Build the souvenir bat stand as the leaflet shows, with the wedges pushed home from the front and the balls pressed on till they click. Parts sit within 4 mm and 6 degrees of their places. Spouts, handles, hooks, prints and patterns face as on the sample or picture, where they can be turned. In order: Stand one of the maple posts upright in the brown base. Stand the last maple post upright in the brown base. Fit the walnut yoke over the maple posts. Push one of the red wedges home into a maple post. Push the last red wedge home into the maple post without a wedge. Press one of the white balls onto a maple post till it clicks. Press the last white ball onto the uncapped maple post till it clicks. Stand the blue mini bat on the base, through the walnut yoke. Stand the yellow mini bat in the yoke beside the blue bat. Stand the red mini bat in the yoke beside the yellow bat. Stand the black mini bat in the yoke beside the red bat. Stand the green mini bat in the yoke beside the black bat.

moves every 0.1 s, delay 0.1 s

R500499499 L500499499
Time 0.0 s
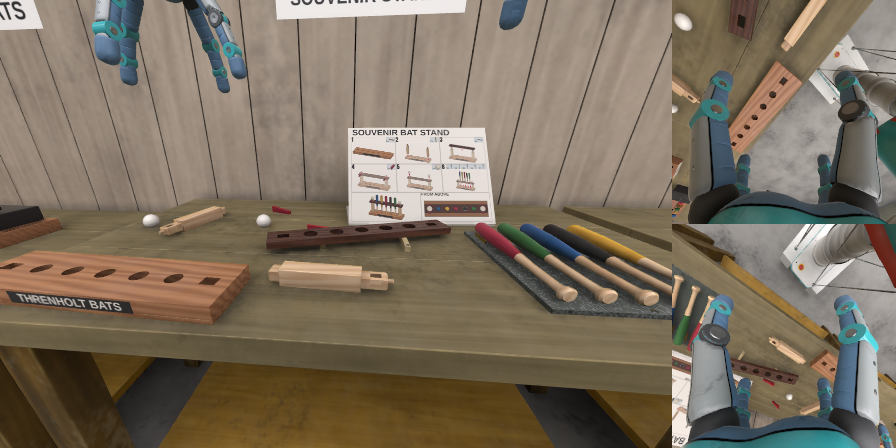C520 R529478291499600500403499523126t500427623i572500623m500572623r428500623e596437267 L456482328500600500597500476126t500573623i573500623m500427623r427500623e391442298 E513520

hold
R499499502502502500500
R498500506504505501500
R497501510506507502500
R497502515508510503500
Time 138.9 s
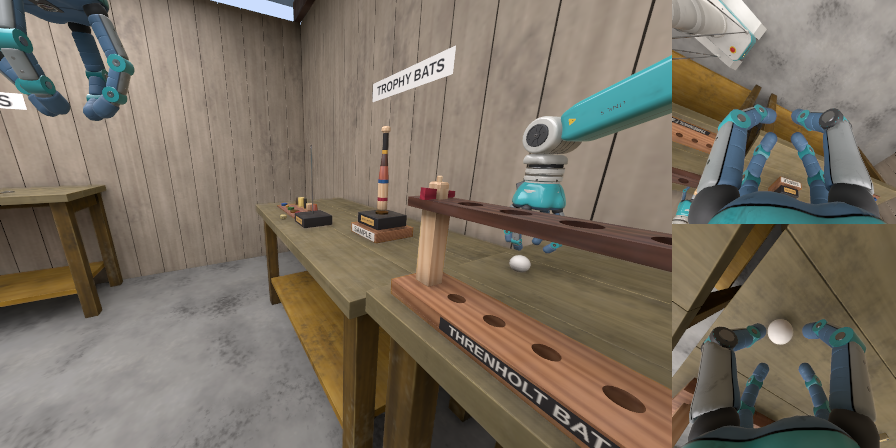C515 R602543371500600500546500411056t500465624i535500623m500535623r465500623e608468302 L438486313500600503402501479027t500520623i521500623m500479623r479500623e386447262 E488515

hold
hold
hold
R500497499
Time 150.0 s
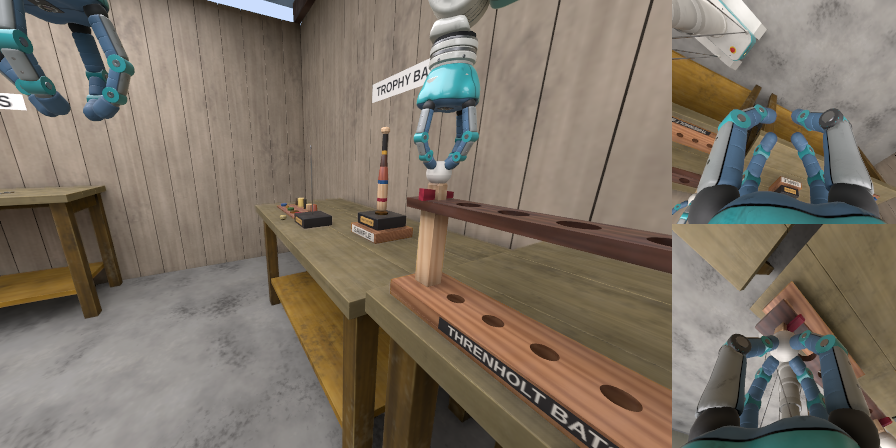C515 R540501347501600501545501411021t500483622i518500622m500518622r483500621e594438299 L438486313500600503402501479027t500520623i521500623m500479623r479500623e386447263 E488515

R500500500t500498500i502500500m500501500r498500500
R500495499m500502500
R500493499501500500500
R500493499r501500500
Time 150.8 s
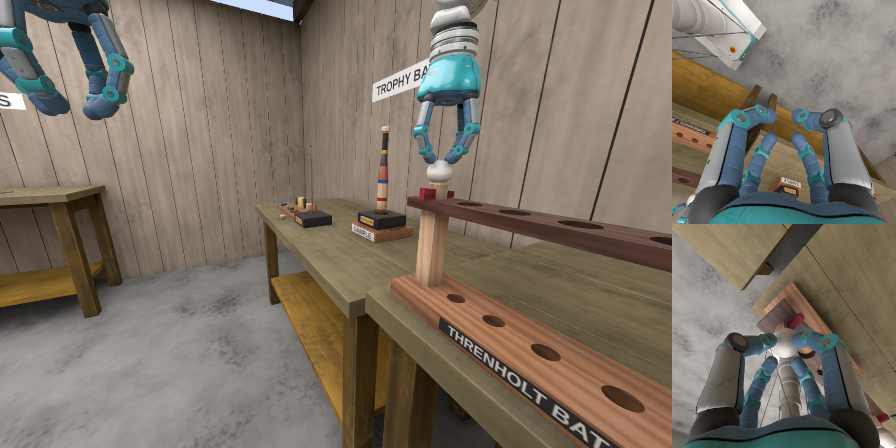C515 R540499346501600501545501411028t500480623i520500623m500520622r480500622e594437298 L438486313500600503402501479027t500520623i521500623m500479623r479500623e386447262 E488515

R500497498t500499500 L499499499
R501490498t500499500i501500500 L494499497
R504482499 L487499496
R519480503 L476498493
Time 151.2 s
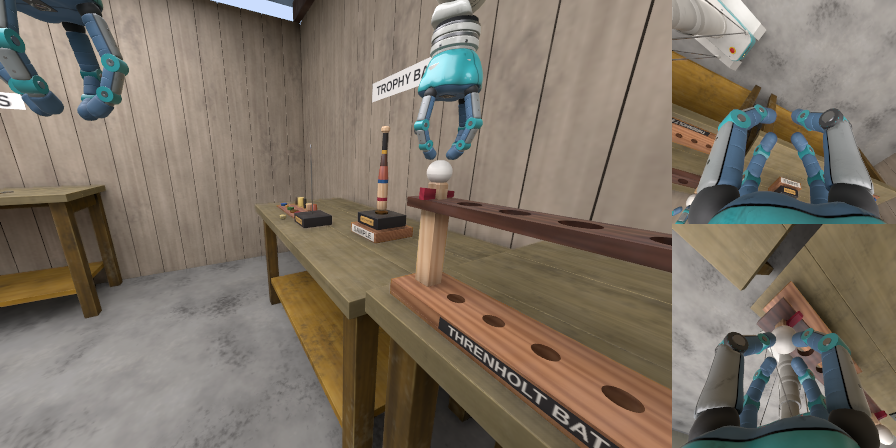C515 R540497346501600501545501411029t500479623i521500623m500521622r479500623e594437298 L436486313500600503402501479027t500520623i521500623m500479623r479500623e385447262 E488515

R535483506 L469498492
R535490506 L473498493
R525496504e512500493 L482499495
R513498502 L491499497
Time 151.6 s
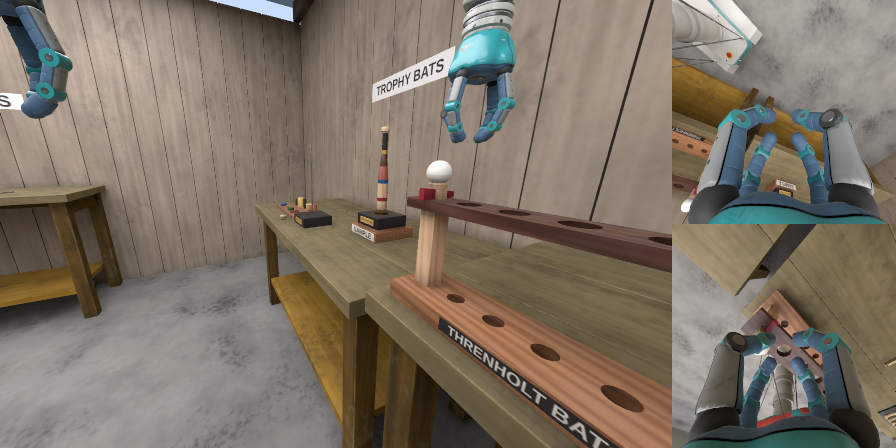C515 R554491349501600501545501411029t500478623i522500623m500521622r479500623e602436294 L424486310500600503402501479027t500520623i521500623m500479623r479500623e377448255 E488515

hold
hold
R500499499
L500499499
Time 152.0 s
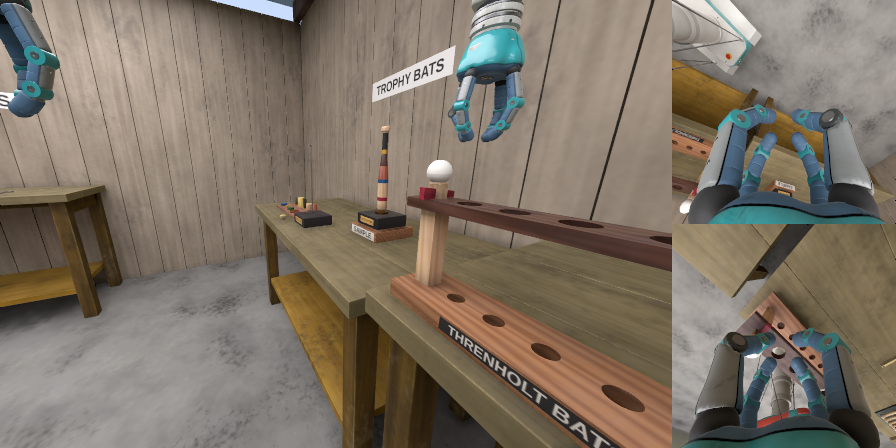C515 R555491349501600501545501411029t500478623i522500623m500521622r479500623e602436293 L424486310500600503402501479027t500520623i521500623m500479623r479500623e377448254 E488515

hold
hold
R500500499
hold
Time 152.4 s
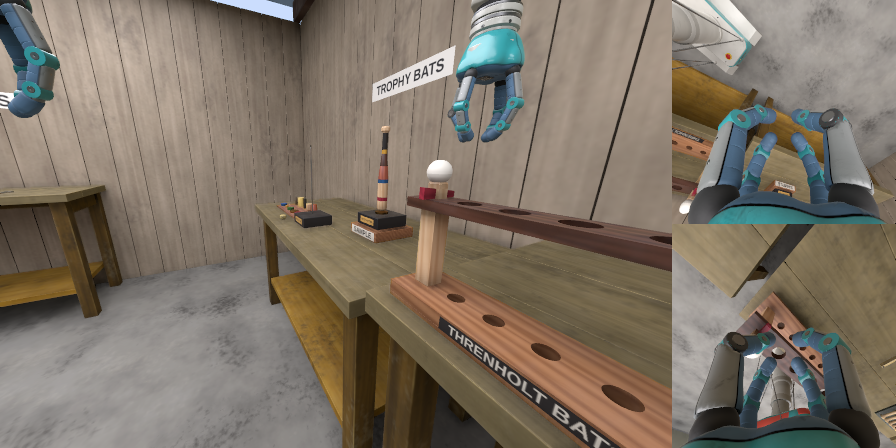C515 R555491349501600501545501411029t500478623i522500623m500521622r479500623e602436293 L424486310500600503402501479027t500520623i521500623m500479623r479500623e377448254 E488515

hold
hold
B497500498
B489500491
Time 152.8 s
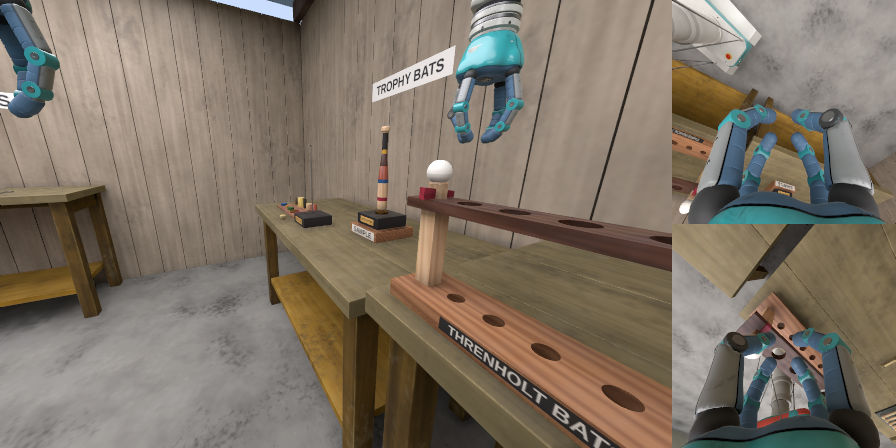C515 R555491349501600501545500411029t500478623i522500623m500521622r479500623e602436294 L424486310500600503402501479027t500520623i521500623m500479623r479500623e377448254 E488515

B479500481
B468499475
R501497497 L501497497 B458499467
B449498455
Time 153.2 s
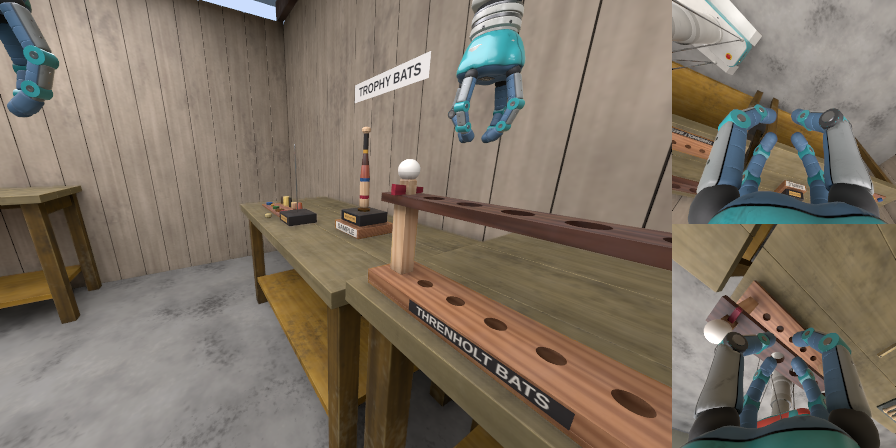C515 R555491349501600501545500411030t500478623i522500623m500521622r479500623e601436296 L424486310500600502402501479027t500520623i521500623m500479623r479500623e376448255 E488515

R502498498 L502498499 B443498446
B439498436
R501498499 B436497429
B436497426
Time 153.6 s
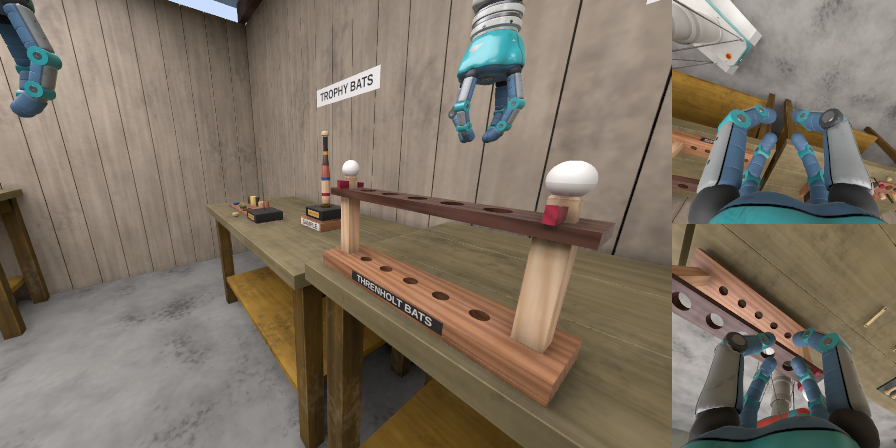C515 R555491349501600501545501411030t500478623i522500623m500521622r479500623e600436299 L424486310500600503402501479027t500520623i521500623m500479623r479500623e376448256 E488515

R500499499 L500499500 B438497421
B442496420
B448495423
B456495430
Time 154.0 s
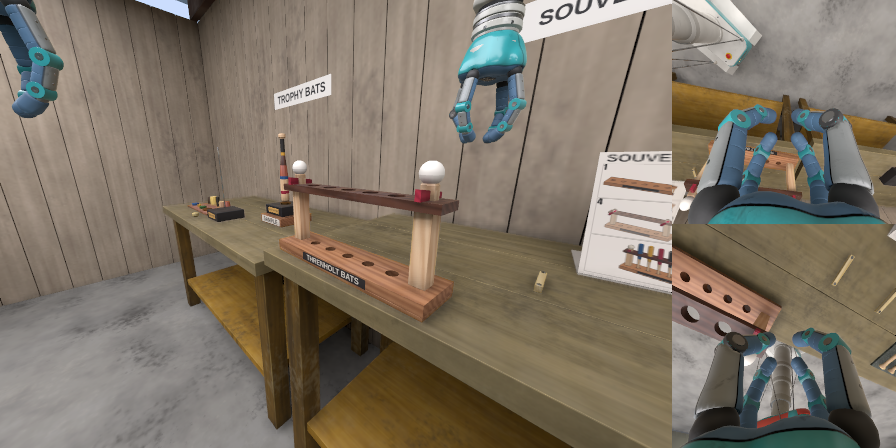C515 R555491349501600501545501411030t500478623i522500623m500521622r479500623e600436298 L424486310500600503402501479027t500520623i521500623m500479623r479500623e376448256 E488515

B466494438
L499500501 B477493447
R499500502 B488492458
R499500502 L499500501
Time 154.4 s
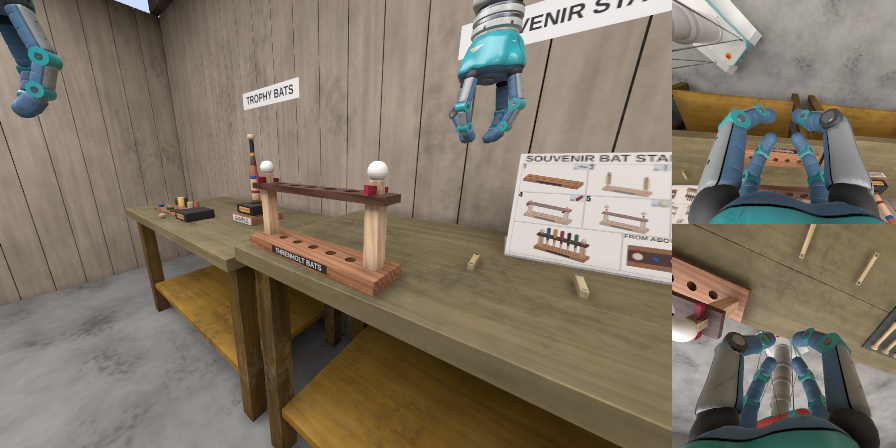C515 R555491349501600501545501411030t500478623i522500623m500521623r479500623e601436296 L424486310500600503402501479027t500520623i521500623m500479623r479500623e376448254 E488515

hold
R498499501 L498499500
R498497498 L498498497
hold
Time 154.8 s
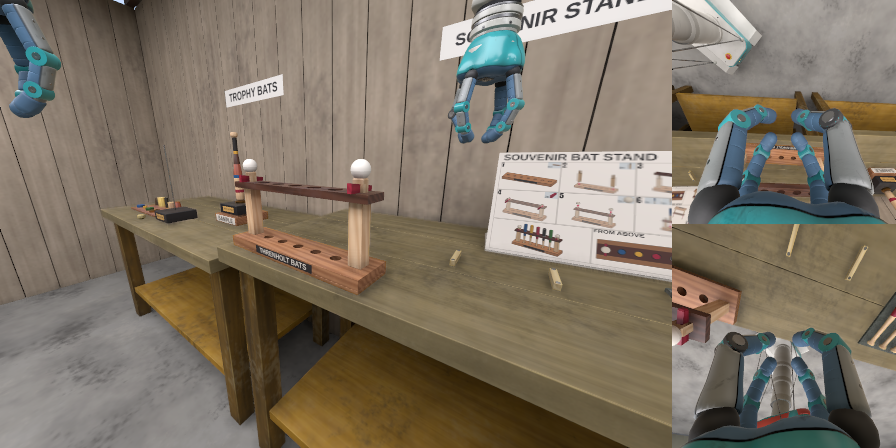C515 R555491349501600501545501411030t500478623i522500623m500521623r479500623e602436294 L423486310500600503402501479027t500520623i521500623m500479623r479500623e377448254 E488515

hold
hold
hold
L501498498
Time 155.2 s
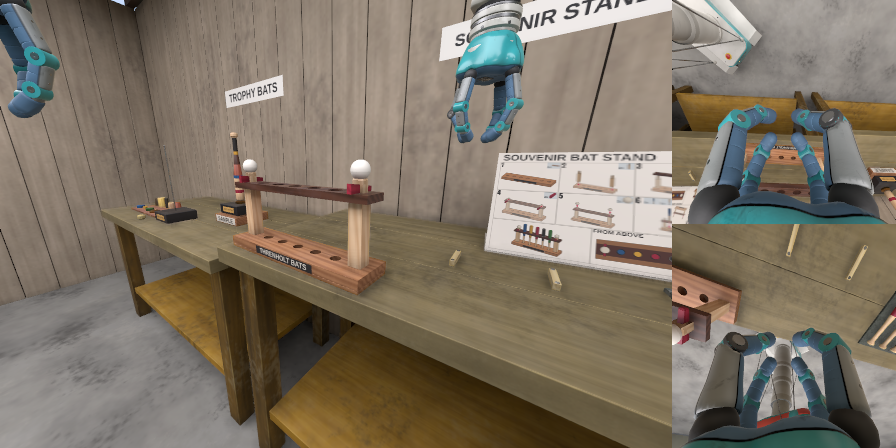C515 R554491349501600501545501411030t500478623i522500623m500521623r479500623e602436294 L423486310500600503402501479027t500520623i521500623m500479623r479500623e377448254 E488515

Rt500499500i501500500m500502500r498500500 B500500500
R506501499t500490500i510500500m500510500r490500500
R515503499500501500500t500486500i514500500m500515500r485500500 L500499499
R529508498500502501500
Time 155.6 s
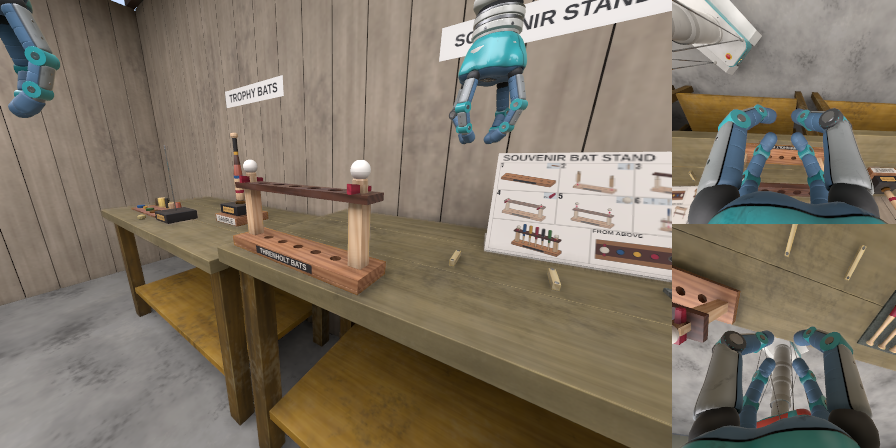C515 R556492349501600501545501411039t500473623i526500623m500525623r474500623e603436293 L424486310500600503402501479027t500520623i521500623m500479623r479500623e377448254 E488515

R543513498499503501500t500493500i508500500
R553516497499504501500
R556517497499504501500
R557518497499504500500 L500498499
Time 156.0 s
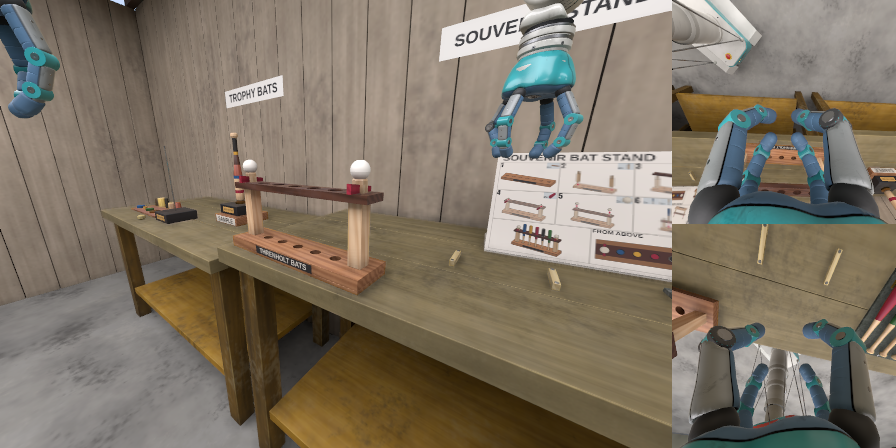C515 R576498348499600500540500409059t500464623i536500623m500536623r464500623e614440288 L423486310500600503402501479027t500520623i521500623m500479623r479500623e377448254 E488515

R557518498499504500500e522510483
R557517498499504501500e519509484
R557516498499504501500
R557517497499504500500
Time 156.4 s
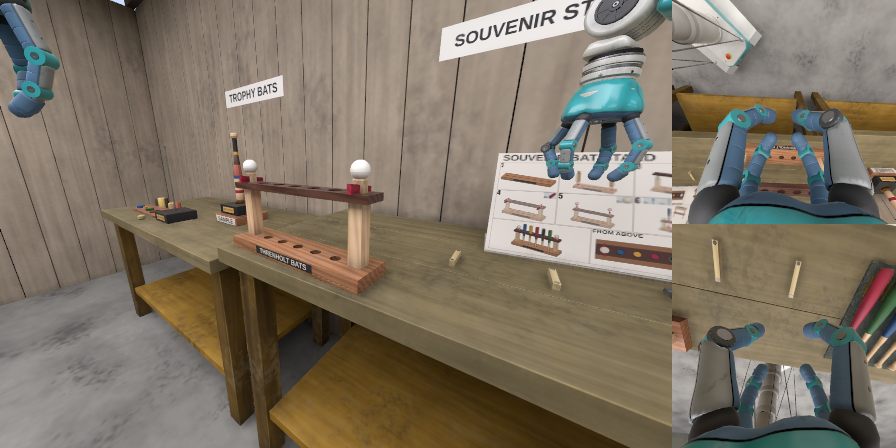C515 R604507347498600498534499406059t500464623i536500623m500536623r464500623e626446279 L423486310500600503402501479027t500520623i521500623m500479623r479500623e377448254 E488515

R556517497499504500500
R556517497499504500500
R556517496500504500500
R557518494500504500500
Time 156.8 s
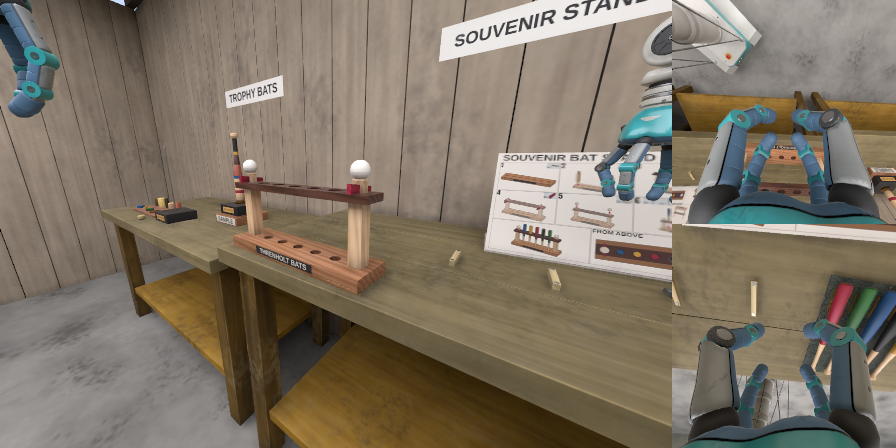C515 R626514346497600496529497404059t500464623i536500623m500536623r464500623e629450276 L423486310500600503402501479027t500520623i521500623m500479623r479500623e377448254 E488515

R556518492499504501500
R555517488499504501500
R554517485499504500500e501510503
R550517477499505500500
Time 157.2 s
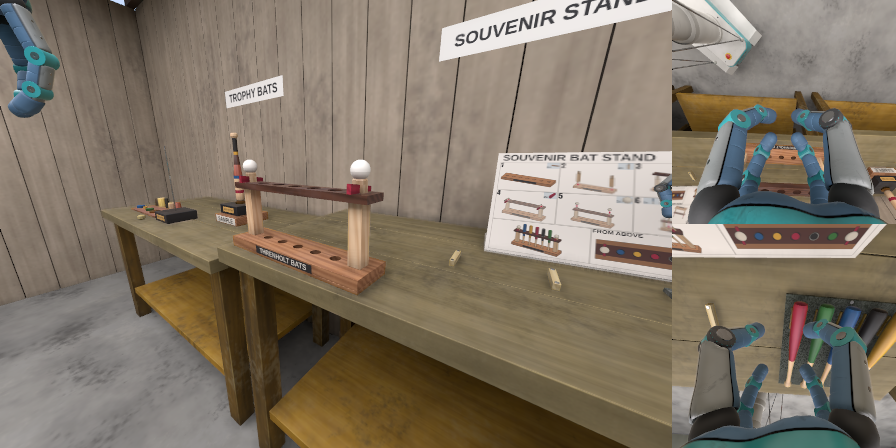C515 R650523342495600495523496403059t500464623i536500623m500536623r464500623e632456276 L423486310500600503402501479027t500520623i521500623m500479623r479500623e377448254 E488515

R544516467499505500500
R536518460499504500500
R528522459499503500500
R517524470
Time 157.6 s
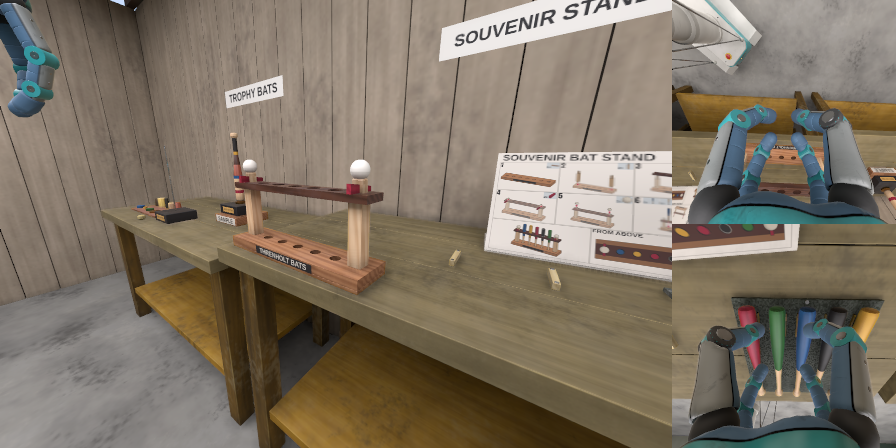C515 R669533325495600493516494402059t500464623i536500623m500536623r464500623e637459268 L423486310500600503402501479027t500520623i521500623m500479623r479500623e377448254 E488515

R507523487500501500500
R501516498
hold
hold
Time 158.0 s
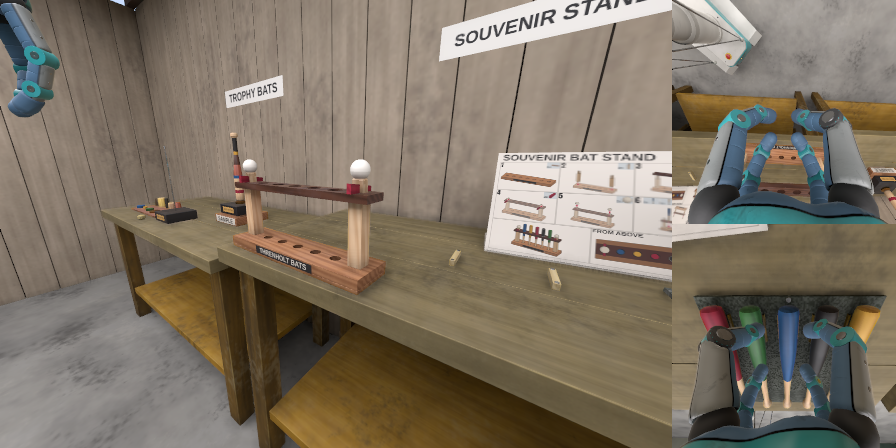C515 R671540321494600493515494401059t500464623i536500623m500536623r464500623e638461267 L423486310500600503402501479027t500520623i521500623m500479623r479500623e377448254 E488515

R500498499
hold
R500500499
R501502499
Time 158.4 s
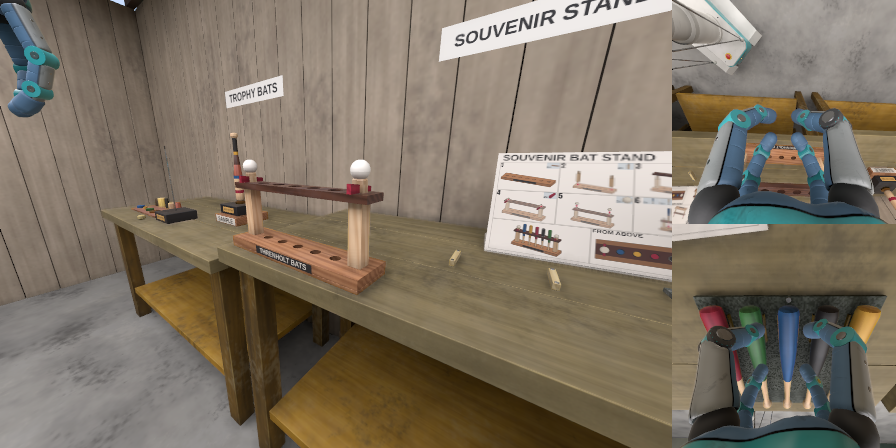C515 R671540321495600493515494401059t500464623i536500623m500536623r464500623e638461267 L423486310500600503402501479027t500520623i521500623m500479623r479500623e377448254 E488515

R502506498499500500500
R502513498
R503518498499499501500
R502519498
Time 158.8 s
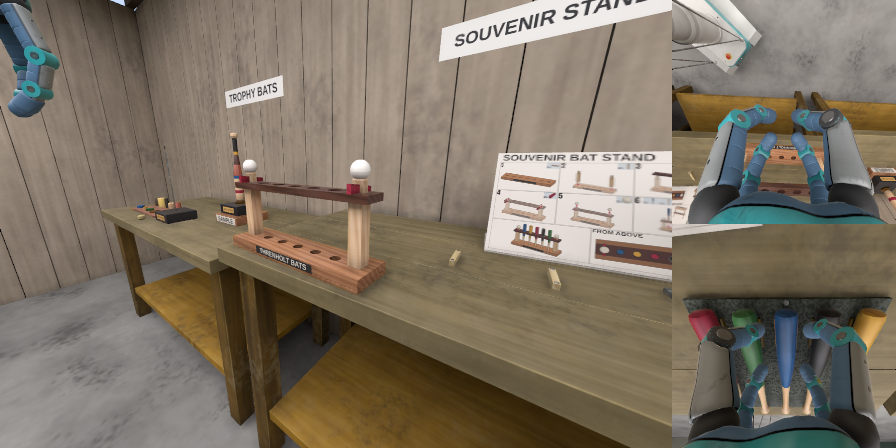C515 R672544321494600492516493401059t500464623i536500623m500536623r464500623e637463269 L423486310500600503402501479027t500520623i521500623m500479623r479500623e377448254 E488515

R501516499
R500511500
R500506500
hold
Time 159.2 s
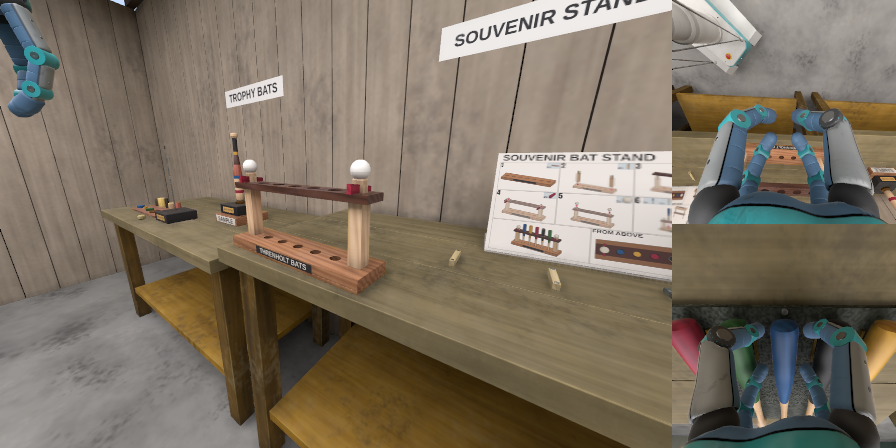C515 R672551321494599491516493402059t500464623i536500623m500536623r464500623e637467272 L423486310500600503402501479027t500520623i521500623m500479623r479500623e377448254 E488515

hold
R500499499
hold
Rt500505500i495500500m500496500r504500500
hold
Rt500505500r504500500
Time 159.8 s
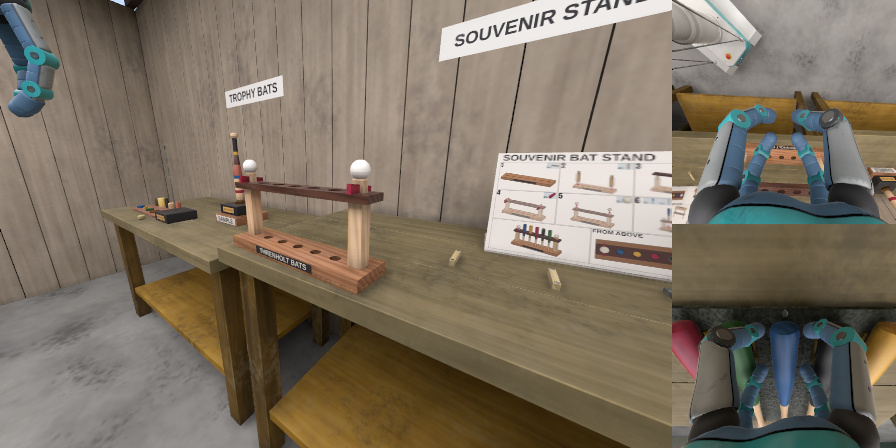C515 R672552321494599491516493402058t500464623i536500623m500536623r464500623e637468272 L423486310500600503402501479027t500520623i521500623m500479623r479500623e377448254 E488515

Rt500505500i495500500m500496500r504500500
Rt500505500i495500500m500496500r504500500
Rt500505500i495500500r504500500
Rt500505500i495500500m500496500r504500500
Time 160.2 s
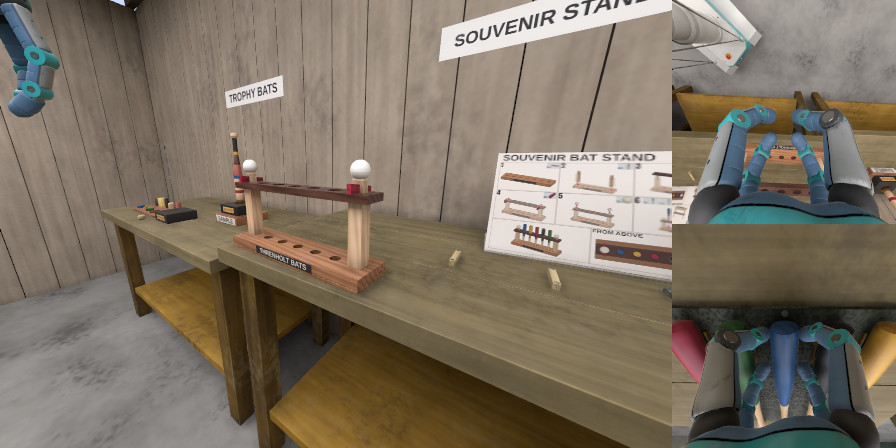C515 R672552321494599491516493402047t500471623i530500623m500531623r469500623e637468272 L423486310500600503402501479027t500520623i521500623m500479623r479500623e377448254 E488515

Rt500499500i501500500m500496501r504500501
Rt500499500i501500500r504500501
Rm500501500r505500500
Rt500506498i493500498m500497498r503500498
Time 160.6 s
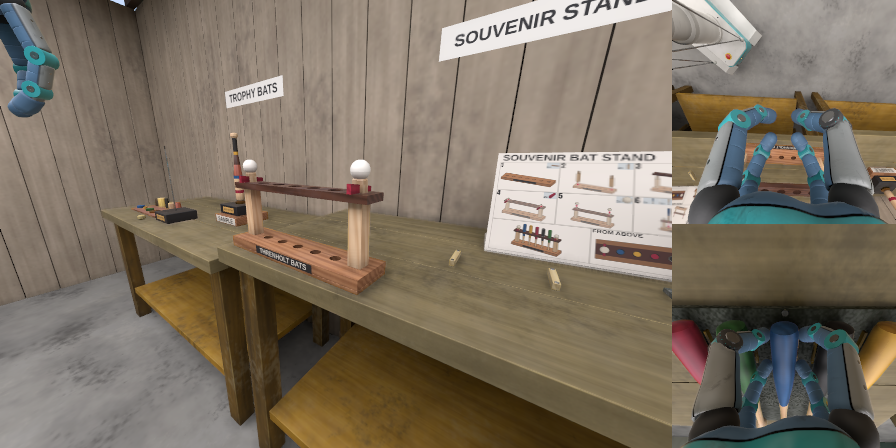C515 R672552321493599491516493402043t500471624i530500624m500528624r473500624e637468272 L423486310500600503402501479027t500520623i521500623m500479623r479500623e377448254 E488515

Rt500510497i487500496m500490496r509500496
Rt500513496i482500494m500484495r514500494
Ri484500494m500485495r515500494
hold
Rm500487495
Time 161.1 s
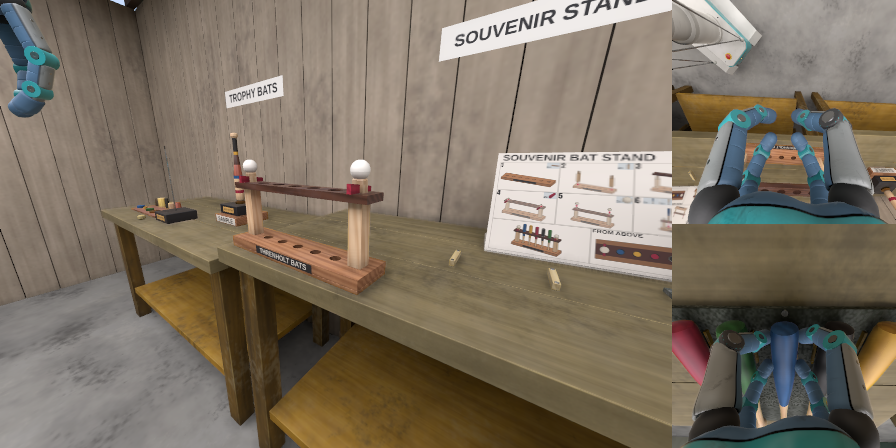C515 R672552321493599491516493402038t500475623i527500623m500526622r475500622e637468272 L423486310500600503402501479027t500520623i521500623m500479623r479500623e377448254 E488515

Rr513500495
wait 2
R500490499
R499480500
R493468504
R484461509
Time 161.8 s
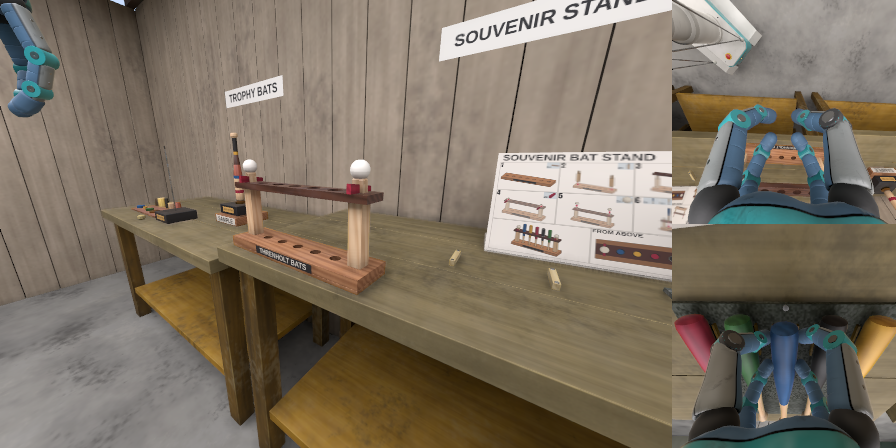C515 R672546321494599491516493402038t500475623i527500623m500526622r475500622e637465271 L423486310500600503402501479027t500520623i521500623m500479623r479500623e377448254 E488515

R471465517
R460475524
R456479528e491489512
R456480528
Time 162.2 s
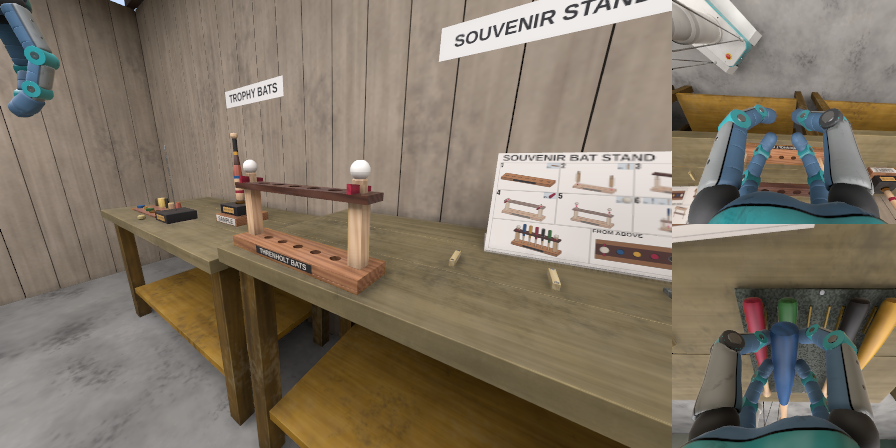C515 R658533330494599492516493402038t500475623i527500623m500526622r475500622e637459269 L423486310500600503402501479027t500520623i521500623m500479623r479500623e377448254 E488515

R457480527
R460482525499500501500
R470486518
R481491512
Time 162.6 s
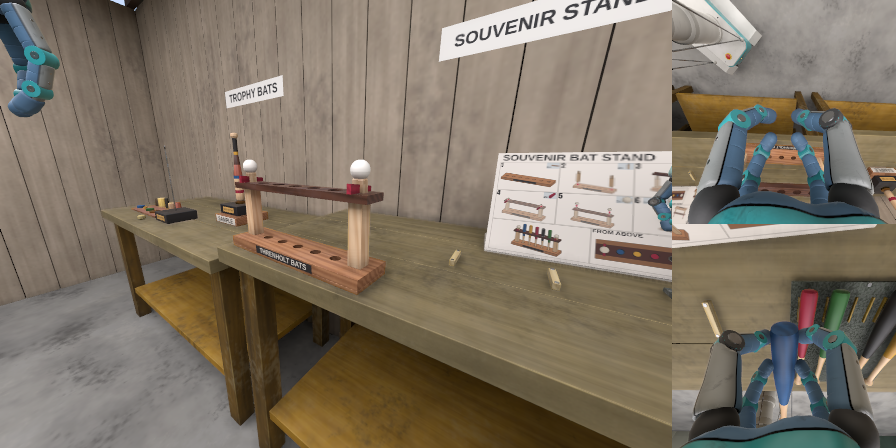C515 R640526342494599491516492402038t500475623i527500623m500526622r475500622e631455276 L423486310500600503402501479027t500520623i521500623m500479623r479500623e377448254 E488515

R491495505m499487495
Rm499487495
Rt500511495m499487495
Rm499487495
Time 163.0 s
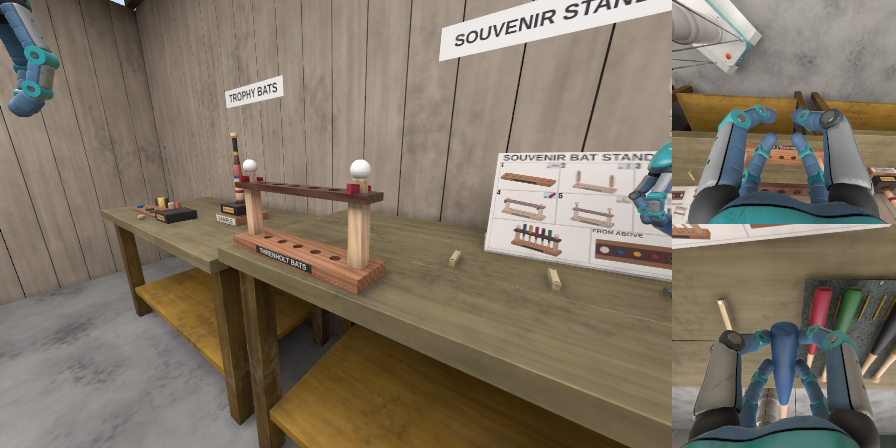C515 R636524344494599491516492402038t500475623i527500623m500526622r475500622e629455279 L423486310500600503402501479027t500520623i521500623m500479623r479500623e377448254 E488515

Rm498487495 B500500501
Rm498487495 B501500507
Rm498487495 B501500519
R499499500m498487495 L499499499 B502500534
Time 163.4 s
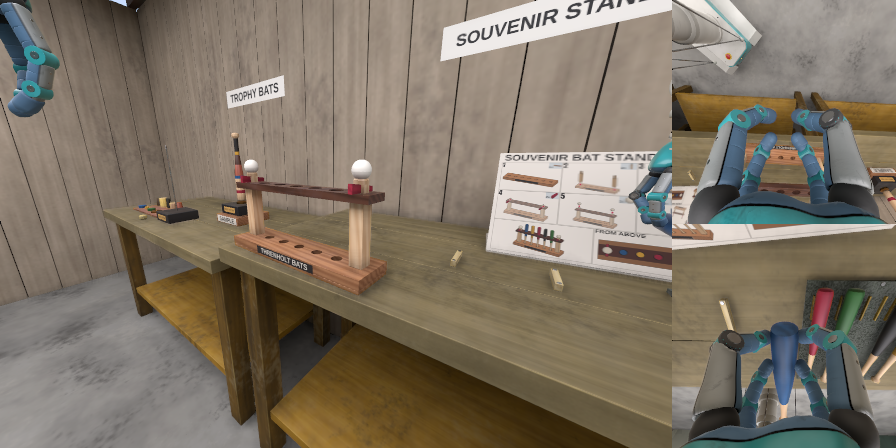C515 R637524344493599491516492402038t500475623i527500623m500526622r475500622e630455278 L423486310500600503402501479027t500520623i521500623m500479623r479500623e377448254 E488515

R498498499m498487495 B503501546
Rm498487495 B504503556
R499499502m498487495 L499500500 B505504565
Rm498487495 L499499499 B505506569
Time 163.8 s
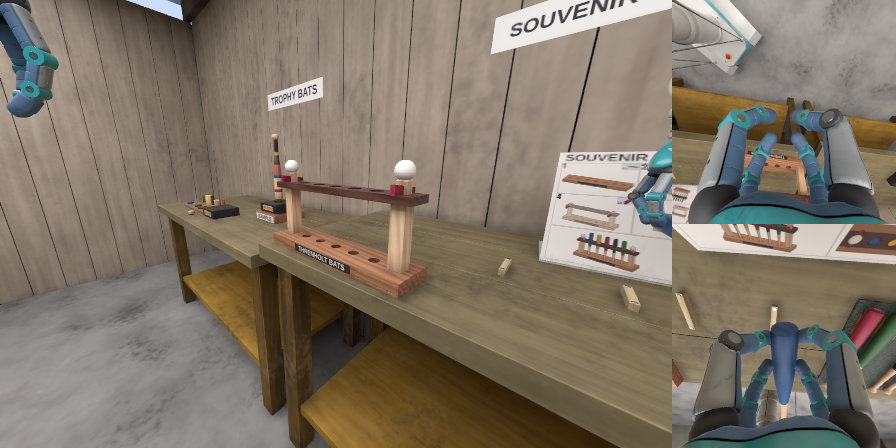C515 R636524344493599491516492402038t500475623i527500623m500526622r475500622e631455275 L423486310500600503402501479027t500520623i521500623m500479623r479500623e378448257 E488515

R499498500m498487495r512501496 B505508569
Rm498487495 B506511566
R499499500m498487495r512501496 B506513562
Rm498487495 B504515552
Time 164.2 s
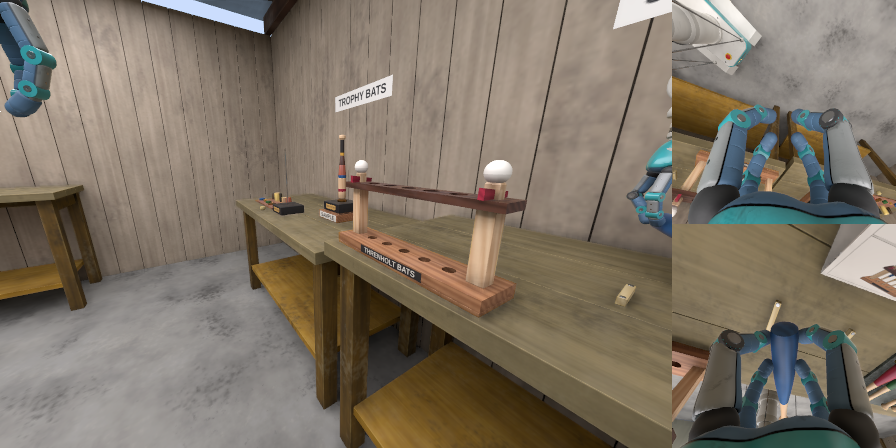C515 R636524344493599491516492402038t500475623i527500623m500526622r475500623e631455275 L423486310500600503402501479027t500520623i521500623m500479623r479500623e377448257 E488515

Rm498487495r512501495 B502518545
Rm498487495r512501495 B501520537
R500499499i485501494m498487495 B500522527
R501499499i485501494m498487495r512501495 L500499501 B498523516
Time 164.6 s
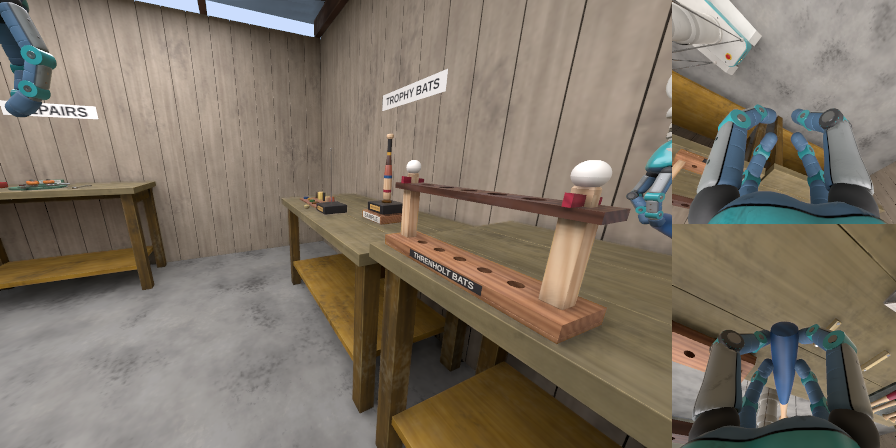C515 R636524344494599491516492402038t500475623i527500623m500526622r475500623e630455277 L423486310500600503402501479027t500520623i521500623m500479623r479500623e377448255 E488515

Ri485501494m497487495r512501495 B497524505
Ri485501494m497487495r513501495
Ri485501494m497487495r513501495
Ri485501494m497487495r513501495
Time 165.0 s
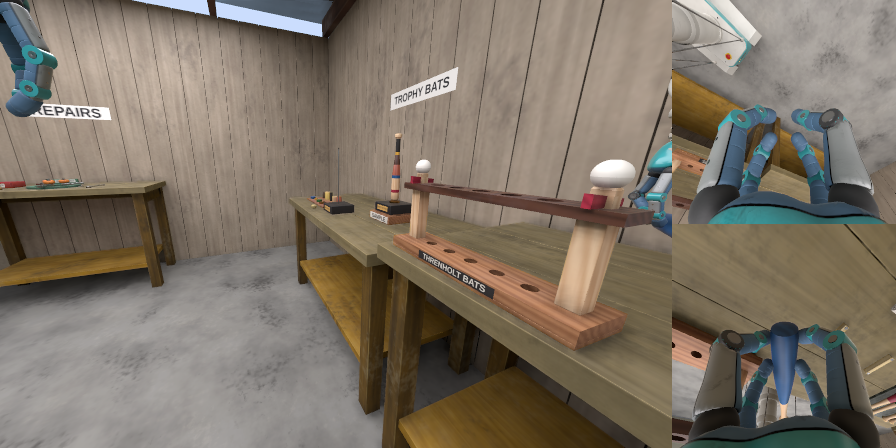C515 R636524344494599491516492402038t500475623i527500623m500526622r475500623e630455279 L423486310500600503402501479027t500520623i521500623m500479623r479500623e377448254 E488515

Ri485501494m497487495r513501495
Ri485501494m497487495r513501495
Ri485501494m497486495r513501495
Ri485501494m497486495r513501495
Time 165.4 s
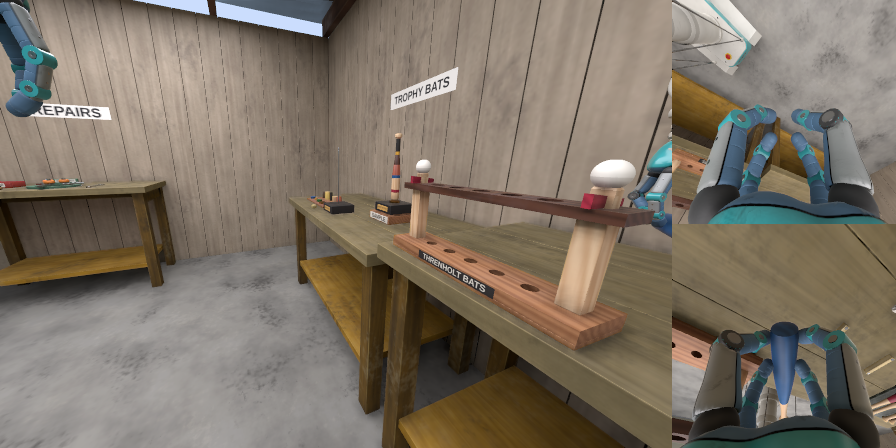C515 R636524344493599491516492402038t500475623i527500623m500526622r475500623e630455279 L423486310500600503402501479027t500520623i521500623m500479623r479500623e377448254 E488515

Ri485501494m497486495r513501495
Ri485501494m497486495r513501495
R500497500i485501494m497486494r513501495 B500500500
R499489502502501498500i485501494m497486494r513501495
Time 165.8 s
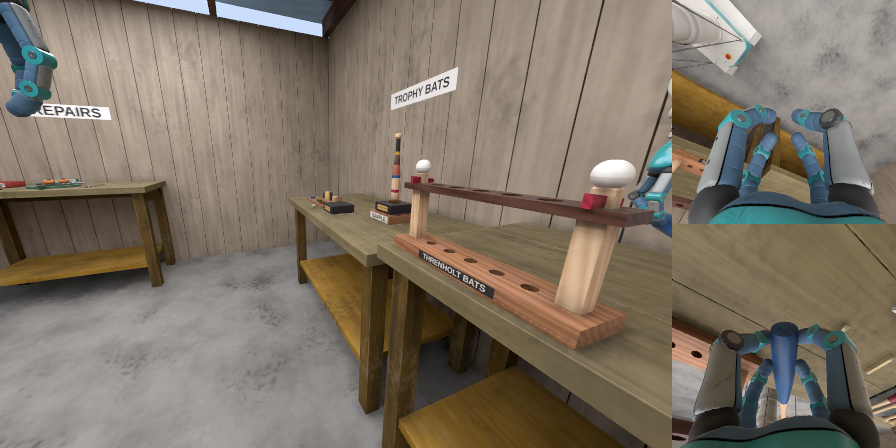C515 R636524344493599491516492402038t500475623i527500623m500526622r475500623e629455279 L423486310500600503402501479027t500520623i521500623m500479623r479500623e377448254 E488515

R498479506503501495500i485501494m497486494r513501495
R494461509506502492500i485501495m497486495r513501495 L499498496
R492447512508503489500i485501495m497486495r513501495
R492443516509503487500i485501495m497486495r513501495
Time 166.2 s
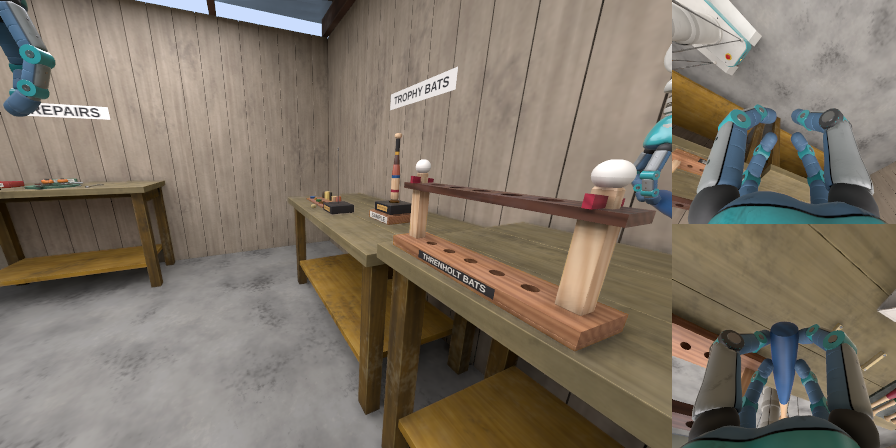C515 R634509349505600500513499401038t500475623i527500623m500526622r475500623e629450277 L423486310500600503402501479027t500520623i521500623m500479623r479500623e376448254 E488515

R492442518510503487500i485501494m497486494r513501495
R493441516510503487500t500510496i485501494m497486494r513501495 L501499500
R494441513510504487500i485501494m497486494r513501495e487480503
R493441515511504487500i485501494m497486494r513501495 L501498499
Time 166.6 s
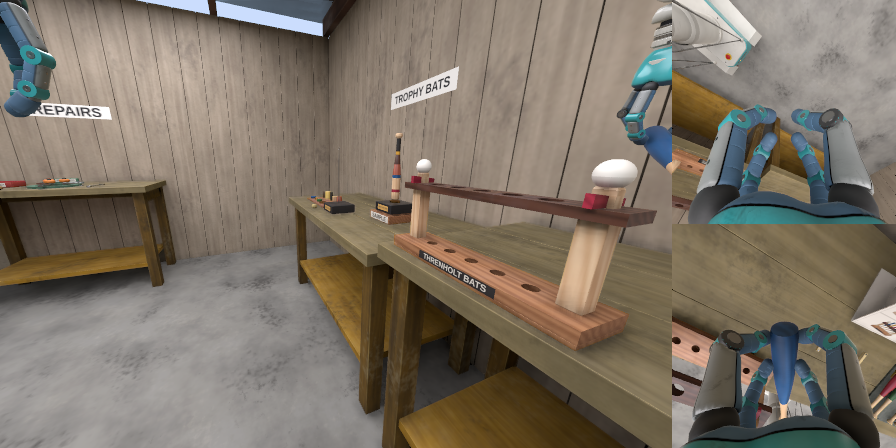C515 R632487356523597512509510401038t500475623i527500623m500526622r475500623e626444277 L423486310500600503402501479027t500520623i521500623m500479623r479500623e376448254 E488515

R490442518511503487500i485501495m497486495r513501495
R488444520511503487500i486501495m497486495r513501495
R485444521512503486500i486501495m497486495r513501495
R481447522513503486500i485501494m497486494r513501495
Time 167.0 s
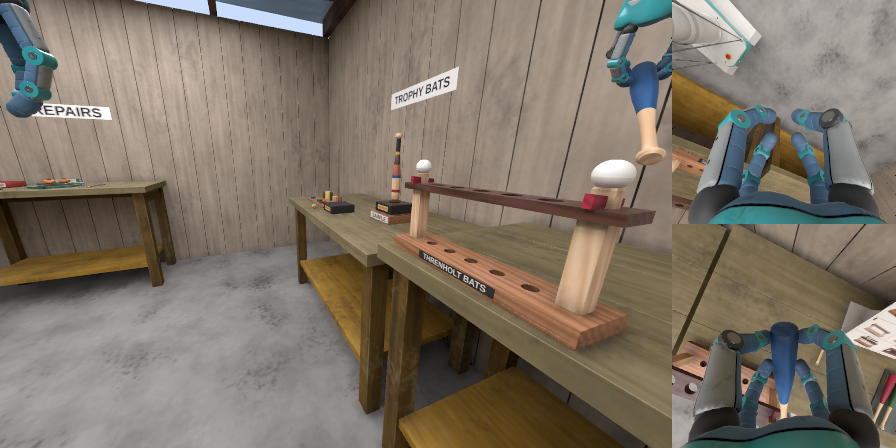C515 R628462365542587527508526404038t500475623i527500623m500526623r475500623e618436281 L423486310500600503402501479027t500520623i521500623m500479623r479500623e376448254 E488515

R476451524514503485500i485501494m497486494r513501495
R469458528514503485500i486501494m497486494r513501495e461484515
R462467530515503485500i486501495m497486495r513501495
R455480531514503486500i486501495m496486495r513501495
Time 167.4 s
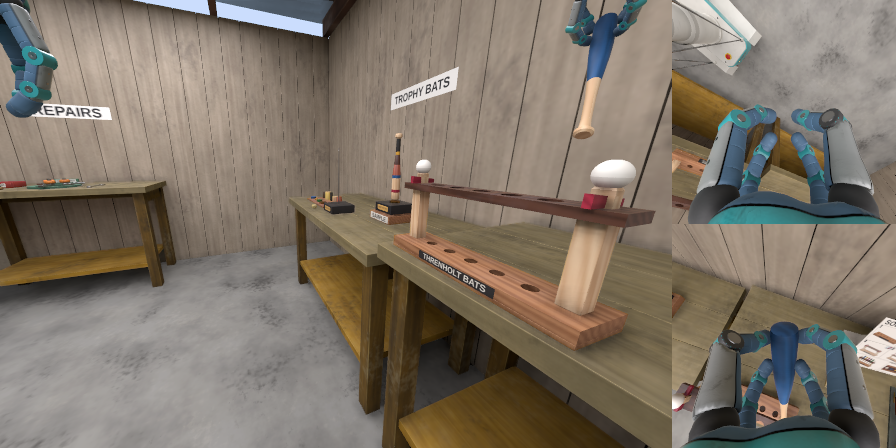C515 R616442377561568541512543410038t500475623i527500623m500526622r475500623e603428287 L423486310500600503402501479027t500520623i521500623m500479623r479500623e376448254 E488515

R451493531513502487500i486501495m496486494r513501495
R447501529513502488500i486501495m496486494r513501495
R445506524513502488500i486501495m496486494r513501495
R443511517513501488500i486501495m496486494r513501495
